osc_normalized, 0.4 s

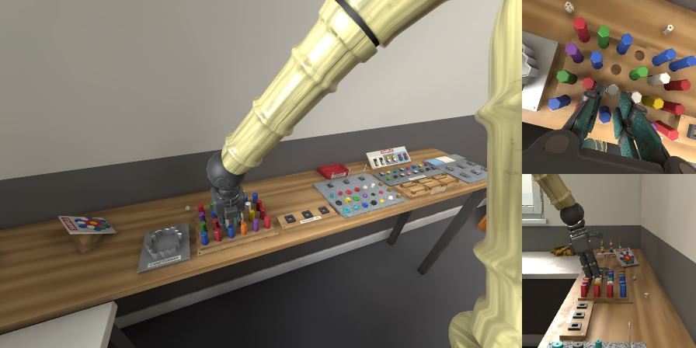R 589 -3 68, 30 5 -95, 14 -99 0, 26. Camera 138 -17 511, 83 -16 -53, -19 -98 0

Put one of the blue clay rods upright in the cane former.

[0.001, 0.003, 0.000, 0.000, 0.000, 0.000, 0.74]
